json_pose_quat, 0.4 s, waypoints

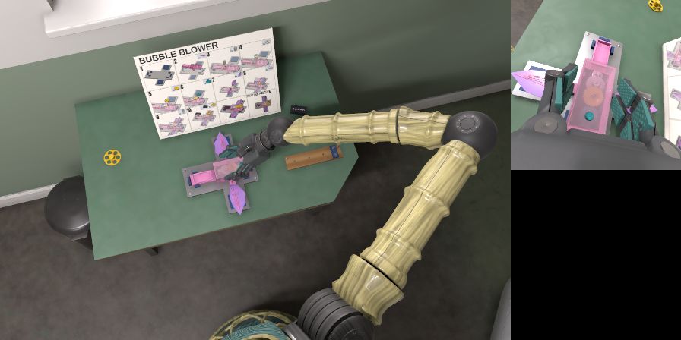R 606 -324 814, 27 62 -74, 92 -40 0, 65. Base. Camera 155 -78 2141, 28 -21 -94, -61 -79 0
{"arm": {"position": [0.606, -0.324, 0.814], "rotation": [0.199, -0.780, -0.511, -0.303], "gripper": 0.065}, "base": [0.000, 0.000, 0.000]}

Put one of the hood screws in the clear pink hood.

{"arm": {"position": [0.597, -0.338, 0.853], "rotation": [0.184, -0.803, -0.481, -0.299]}}
